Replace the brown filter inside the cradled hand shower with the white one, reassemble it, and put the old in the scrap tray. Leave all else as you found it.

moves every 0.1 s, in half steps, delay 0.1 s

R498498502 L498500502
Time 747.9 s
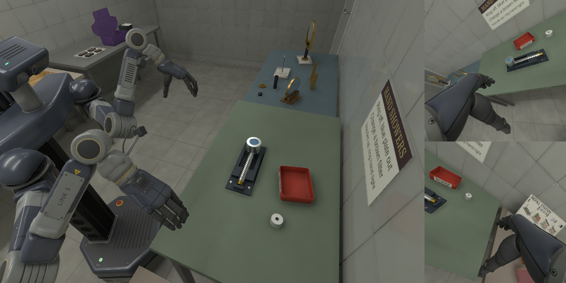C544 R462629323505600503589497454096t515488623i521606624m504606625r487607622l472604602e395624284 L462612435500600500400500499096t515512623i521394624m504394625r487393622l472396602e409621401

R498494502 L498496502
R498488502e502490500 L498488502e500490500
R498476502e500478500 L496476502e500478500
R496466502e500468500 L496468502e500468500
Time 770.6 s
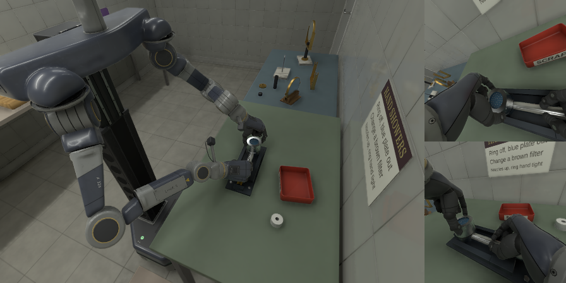C544 R524669389532569564594482472000t516538623i516558625m506544566r490542558l478540553e421636315 L535661412500600499404500473036t514489624i515420625m507455563r490457556l478458551e492637480

L496500502502458500500
hold
Lt502483498i501516498
hold
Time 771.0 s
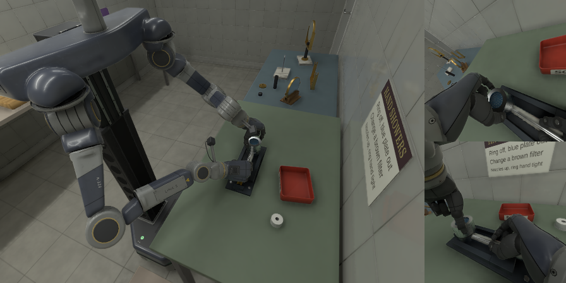C544 R524669389532569564594482472000t516538623i516558625m506544566r490542558l478540553e421636315 L535661413501600499413500450035t515488624i515420626m507455563r490457556l478458551e494638471

Lt501486499i501512499
L500500500502498500500t501495500i501505500
L500500500500500500500t500501500i500499500
L498500500500522500500t500502500i500498500e501496522
L498500500500550500500t500503500i500497500
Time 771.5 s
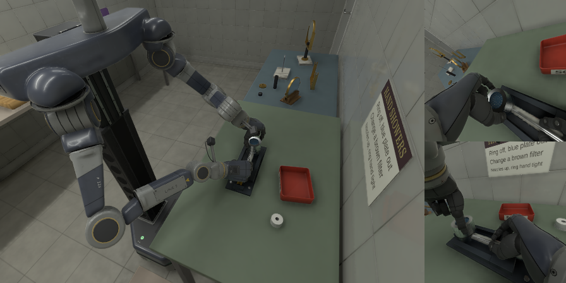C544 R524669389532569564594482472000t516538623i516558626m506544566r490542558l478540553e421636315 L535661412501600500414500450037t515490624i515419626m507455563r490457556l478458551e494638470

L500498502500574500500t500504500i500496500
L498498502500594500500t500506500i500494500m500501505r500501502l500500502e472488589
L498500500500602500500t500504500m500502507r500502506l501502505
L498500500500604500500t500501500m500501507r500501504l500502503e480464591
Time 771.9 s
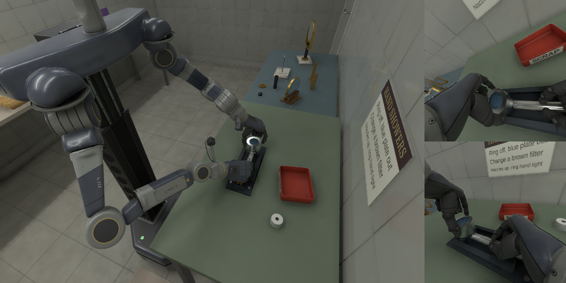C544 R524669389532569564594482472000t516538623i516558626m506544566r490542558l478540553e421636315 L535661412500600500400500500044t515494624i515414626m507456564r490457556l478458551e490636485

L498498498500604500500m500500506r500503504l501502505
L498498500498604500500r500502504l500500503
L498498500498600500500m500499503
L498498500498596500500l500500502
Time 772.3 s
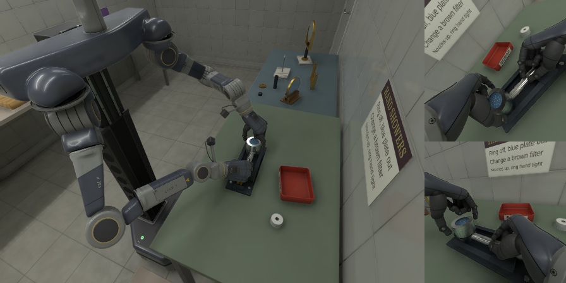C544 R524669389532569564594482472000t516538623i516558625m506544566r490542558l478540553e421636314 L535662412500600501429500571046t515495624i515411626m507457573r490461562l479460557e488627502

L500498500500594500500r500499502
L500496500498594500500
L500496498498596502500
L498498498500600500500
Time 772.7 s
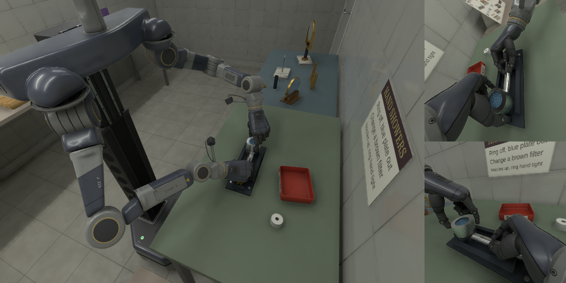C544 R524669389532569564594482472000t516538623i516558625m506544566r490542558l478540553e421636314 L535662412501600500493500600046t515495624i515411626m507456574r490460565l478460559e495617504

L496498498500604500500e562470432
L496498500500606500500
L498498500500604500500e558462415
L498500500500604500500
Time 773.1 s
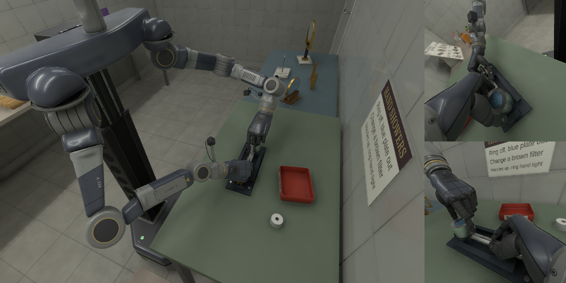C544 R524669389532569564594482472000t516538623i516558625m506544566r490542558l478540553e421636315 L535661412500600500565500576046t515495624i515411626m507456574r490460566l478460559e508611490

L498498500500604498500
L498498500500604498500e532462409
L498500502500594500500t500492500i500507500
L498500502500576500500t500498500i501501500e517462442
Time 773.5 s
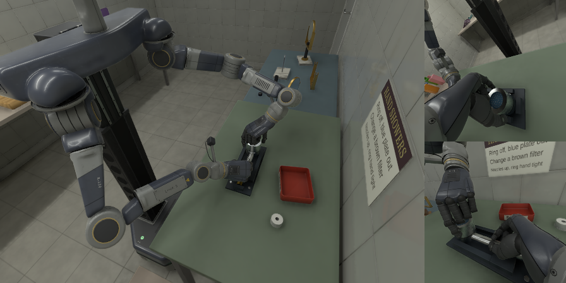C544 R524669389532569564594482472000t516538623i516558625m506544566r490542558l478540553e421636315 L535661412501600499600500508046t515495624i515411626m507456574r490460566l478460559e517603471

L498500502502552500500t500491500i501508500m500500498r500500499l501500499
L500498502502524500500t500496500i500504500m499500500r500500501l501501501
L498500500500492500500e500494502
L498500500500460498500i500503500l500500501
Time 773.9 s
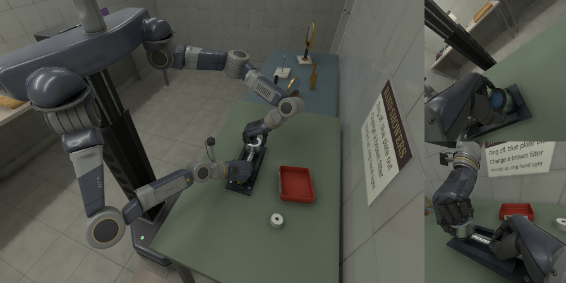C544 R524669389532569564594482472000t516538623i516558625m506544566r490542558l478540553e421636315 L535661412500600500595500468037t516489625i515418626m506456573r490460565l479461559e519598462

L498498500500434498500t500489499i501512499m500500498r500500498l500499498
L498498500498412500500t502481498i502520497m501500497r500500497l500500497e486524568
L498500502498400500500t503479497i502521496m501500497l501500497
L498498502498396500500t503477496i502523496m500500497r500500497l501500497
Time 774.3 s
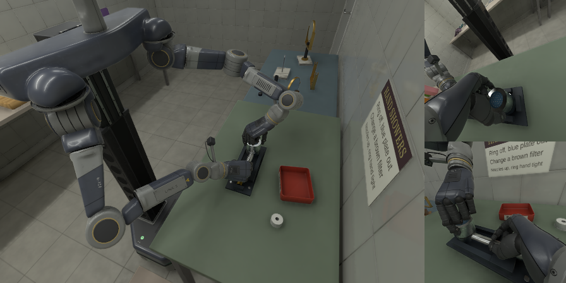C544 R524669389532569564594482472000t516538623i516558625m506544566r490542558l478540553e421636315 L535661412501600500599499513035t514488624i516419626m506456572r490460565l479460558e518600472

L498498500498396500500m500500497r500500497
L498498500500396500500m500500497r500500497l500500498
L498498500500396500500i501521496m500500497r500500497l500500498e444528581
L498498500498396500500t503479497m500500497l500500498
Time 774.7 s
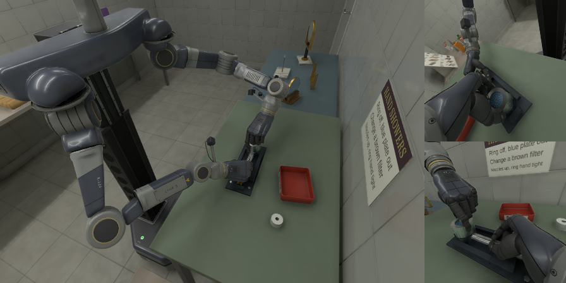C544 R524669389532569564594482472000t516538623i516558625m506544566r490542558l478540553e421636314 L535661412501600501561499579035t514488624i516420625m506456568r491460561l479460555e508608492

L498498500498398500500t503480497i501519497m500500497r500500497l500499498e448512563
L498498498498404500500t502481497m500500497r499499498l500499498e451522543
L498498498500406500500t502482498i501517498e450550519
L498500498500408500500m500499498r500499499l500499499
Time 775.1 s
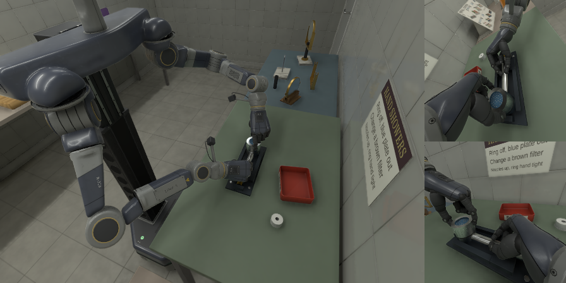C544 R524669389532569564594482472000t516538623i516558625m506544566r490542558l478540553e421636314 L535661412500600500490500599035t515488624i515420625m506456565r490460558l479460552e497613505

L498500498500408500500t503483498i502516498r500499499
L498498498500404500500l500499499e479556467
L500498498500398498500
L500498498500396498500i501516498r500499499
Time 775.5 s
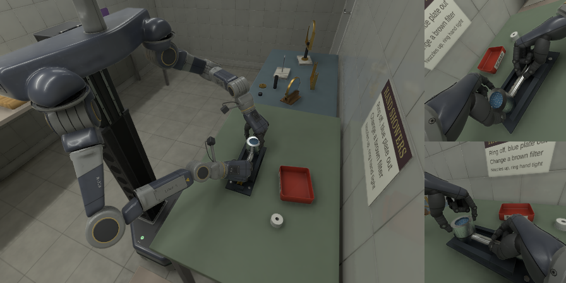C544 R524669389532569564594482472000t516538623i516558625m506544566r490542558l478540553e421636314 L535661412499600500428500569036t515488624i515420625m506455563r490459557l478459551e489624503

L498498498502396500500e522542411
L498498500502394500500e542518407
L498498500502398500500t503482498r499499499
L498498500502412500500e530508411
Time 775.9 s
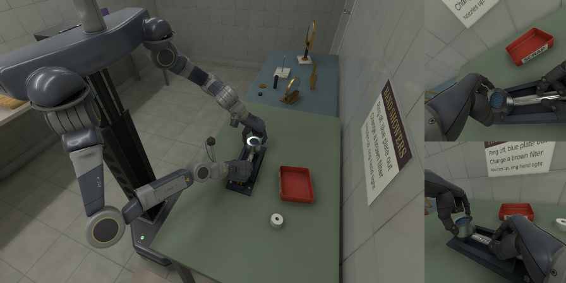C544 R524669389532569564594482472000t516538623i516558625m506544566r490542558l478540553e421636315 L535661412500600499400500498036t515488624i515420625m506455563r490458556l478458551e493634486

Rt499503499i501492497m500500499 L496498500502432500500t502487499i501512499r500499500
L496498500502460500500t501496500i501504500r501500500
L498498500502490500500t500501500i500499500
L498498500502524500500t500502500i500498500r500501500
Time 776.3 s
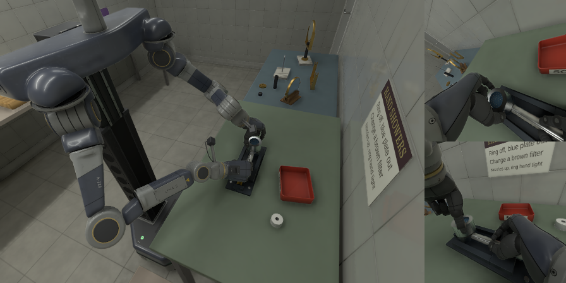C544 R524669389532569564594482472000t516538623i516558625m506544565r490542558l478540553e421636315 L535661412500600499414500450036t514489624i515419626m506455563r490457556l478458551e496635472

Rm500500501 L498500500502552500500t501503500i500497500e493492548
Rr500500501 L498500502502578500500t500504500i500496500
Rm500500502l501500501 L498500502502596500500t500506500i500494500m500501505r500501504l500502504e476482595
Ri501493498 L496500500500602500500t500504500m500501506l500501503
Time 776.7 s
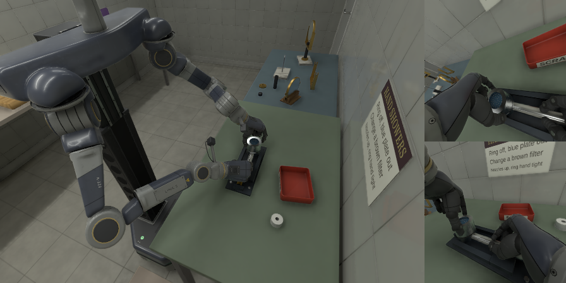C544 R524669389532569564594482472000t516538623i516558625m506544566r490542559l478540553e421636315 L535661412500600500401500483042t515492624i515416626m506455563r490458556l478458551e494634481

Rr500500501 L496500500500602500500t500502500m500500506r500501507l501502506e480460593
L498498500500602500500m500500506
L498500500500600500500t500499500m500500505r500500504l500500503
L498500500498594500500m500501504l500500502
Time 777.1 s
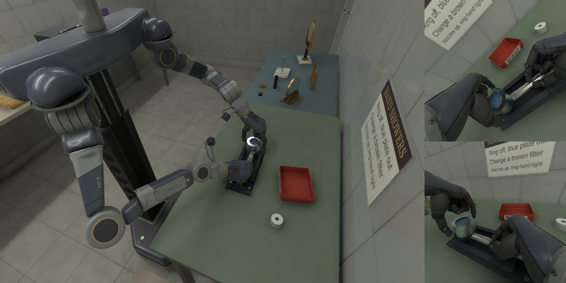C544 R524669389532569564594482472000t516538623i516558625m507544567r490542560l479540554e421636314 L535661412500600501417500556047t515496624i515411626m506456570r490460563l479461557e491626501

Rt499504499 L498498502498590502500r500500502l500500502
L500496500500588502500
L502496498498588500500
L498498498498592500500
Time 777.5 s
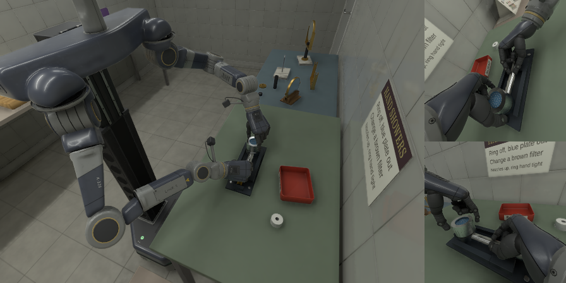C544 R524669389532569564594482472000t516538623i516558625m507544567r490542560l479540554e421636314 L535661412500600501472499596046t515495624i515411626m506457574r490460565l479461559e495614507

L498498500500598500500
L498498500500602500500e556480433
Rm500500499r500500499 L498498500498604500500
L496498500500604500500e558468415
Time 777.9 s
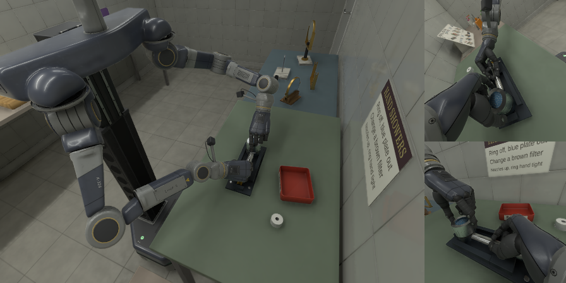C544 R524669389532569564594482472000t516538623i516558625m507544567r490542560l479540554e421636315 L535661412500600500543500590046t515495624i515411626m506457574r490460566l479461559e505610496

Rl500500499 L496500500500604498500
L498500500500604498500e544464405
Rr500500499 L498500500500604500500
Rm500500499 L498498502502600500500t500494500i500505500
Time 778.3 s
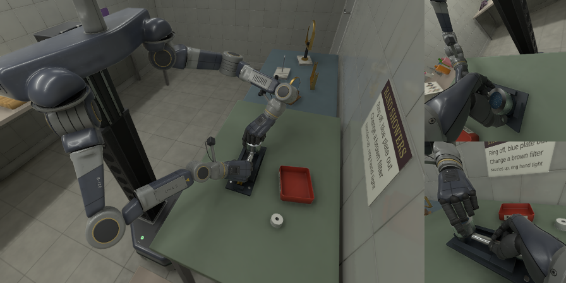C544 R524669389532569564594482472000t516538623i516558625m507544566r490542559l478540554e421636314 L535661412501600499594500533046t515495624i515411626m506457574r490460566l479461559e515604478

L498498502502584500500t500498500i500501500e514474432
L498498502500560500500t501493500i501506500m500500499
L498498502500530500500t500497500i500504500m500500501
Rl500501499 L498500502t500496500
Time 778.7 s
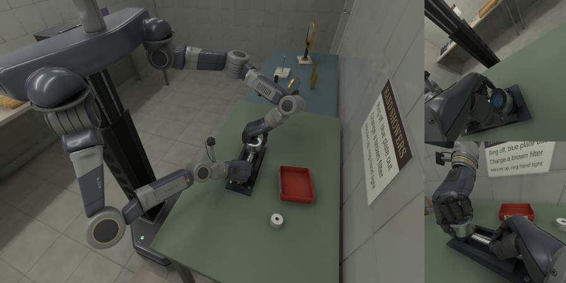C544 R524669389532569564594482472000t516538623i516558625m507544566r490542559l478540553e421636315 L535661412500600500596500472041t515491624i515414626m506457574r490460566l479461559e519598463

Lt500501500i500505500m500500501
L498500500500500498500t500494500i500506500m500500499
Rm500500499r500501499 Lt501485499i501514499m500500497r500500497l500500498
Lt501477497i502520497
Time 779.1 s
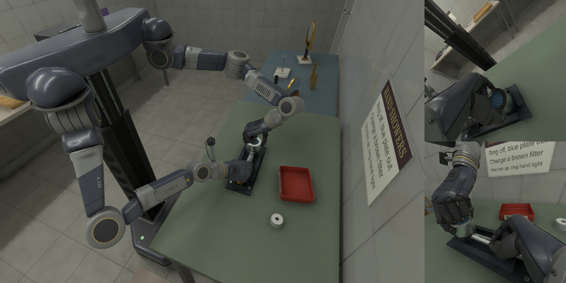C544 R524669389532569564594482472000t516538623i516558625m507544566r490542558l478541552e421636315 L535661412500600500595500468037t515490624i515419626m506457574r490460566l479461559e519598463

L498500502500492500500m500500497l501500497
L498500502500468500500t501477496i502523496m500500497r500500497
L498500500500442500500m500500497l501499498e493514536
L498500500498418500500m500500497r499500497l500500498
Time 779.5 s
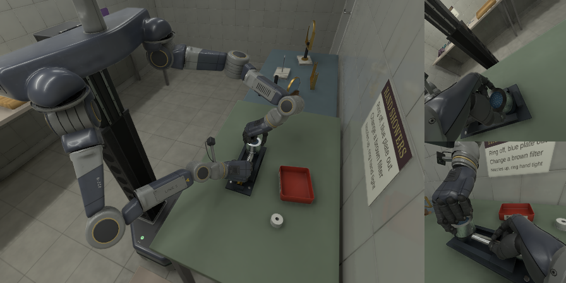C544 R524669389532569564594482472000t516538623i516558625m507544565r490543558l478541552e421636315 L535661412501600500598500478034t514488624i515420626m506457570r491460562l479461556e519599465

L498500500498404500500t502479497i502521496m500500497r499500497l500500498e478528579
L498500500500398500500t502480497i502520496m500500497l500500498
L498500500500396500500t502481497i502518497m500500497r500499497l500499498e460532589
L498500500498396500500t502482498m500500497l500499498
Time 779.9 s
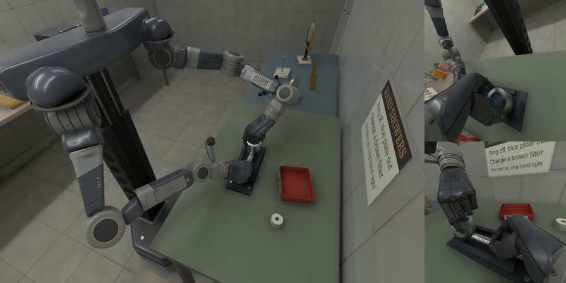C544 R524669389532569564594482472000t516538623i516558625m507544565r490543558l478541552e421636315 L535661412501600500590499545034t515488624i515420625m506457567r490460559l479460554e514605480

L500500500498396500500i501517498m500499498l500499498e446528583
L500500500500396500500m500499498r500499499
L500500500500398500500m500499499l500499499
L498500500498402500500m500499499r500498499
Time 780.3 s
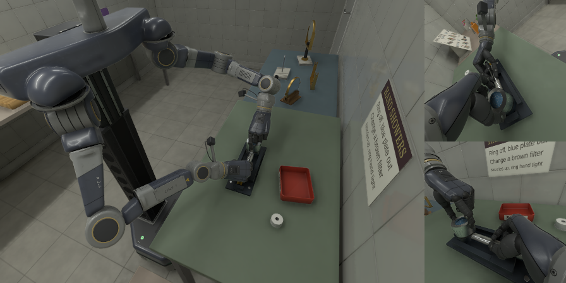C544 R524669389532569564594482472000t516538623i516558625m507544565r490543558l478541552e421636315 L535661412501600501532499595035t515488624i515420625m506456564r490459557l478459551e503611499

L498500498498406500500e447550523
L498500498500406502500e448570499
L500500500500404502500
Rt500503499 L500500500500402500500
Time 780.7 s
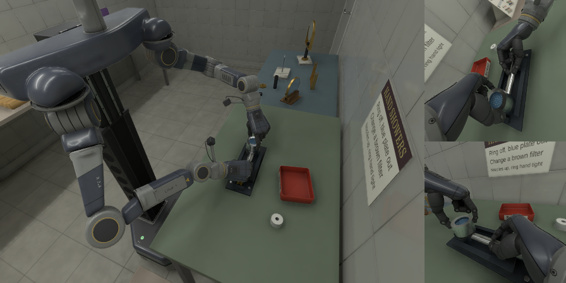C544 R524669389532569564594482472000t516538623i516558625m507544565r490543558l478541552e421636314 L535661412500600500461500592036t514488624i515420625m506455563r490457556l478458551e491621505

L500500500500398500500
L500500500500394500500
L500500500502394500500
L500500500502396500500e530530403
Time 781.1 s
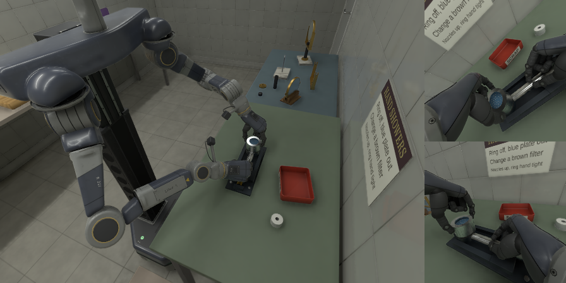C544 R524669389532569564594482472000t517538623i516558625m507544565r490543558l478541552e421636315 L535661412500600499408500540036t514488624i515420625m506455563r490457556l478458551e487632495

L500500500502396500500t504482498i501516498
L498500502502408500500e532506409
L496500502504426500500t503485498i501514498
L498500502504456500500t501494500i501506500
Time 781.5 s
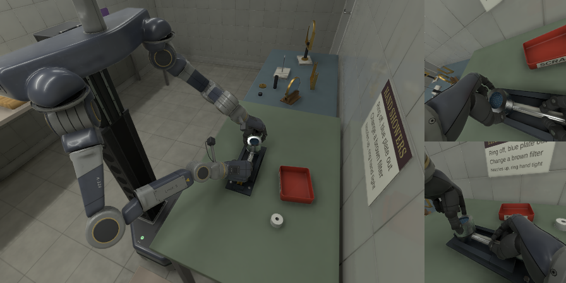C544 R524669389532569564594482472000t517538623i516558625m507544565r490543558l478541552e421636314 L535661412500600498405500467036t515488624i515420625m506455563r490457556l478458551e493637476

L498500500502484502500t499501500i501500500
L498500500502516502500t499502500i500498500
Rt499503499 L498500500502546500500t500503500i500497500
L498500502500574500500t500504500i500496500e482494570
